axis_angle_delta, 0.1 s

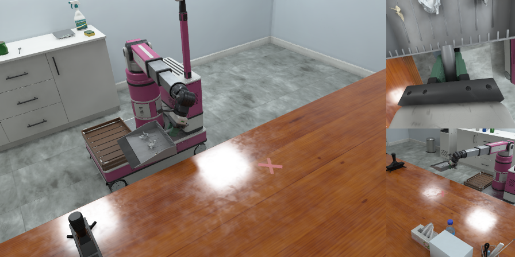R 160 855 811, 50 -5 -87, -9 -100 0, 22. Camera 693 2001 1703, -41 -71 -57, -84 53 -6

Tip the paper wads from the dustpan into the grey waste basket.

position: -3.2 -2.8 -3.9; rotation: -0.04 -0.13 0.99 4.0; gripper: 0.0
